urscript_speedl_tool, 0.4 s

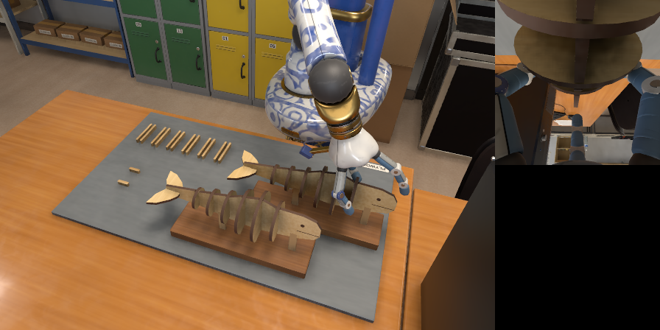R 236 554 531, 39 91 -15, 72 -19 67, 103, tips 0 -55 146, 44 29 147, -62 35 148. Base. Camera 686, 0 67 74, 100 1 0

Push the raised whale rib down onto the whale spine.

speedl(in_tool([0.000, 0.000, 0.000, 0.00, 0.00, 0.00]), a=5)
rq_move(60)
set_thumb([0.000, -0.031, 0.001])
set_index([0.025, 0.030, 0.002])
set_middle([-0.006, 0.005, 0.000])
set_base([0.000, 0.000, 0.000])
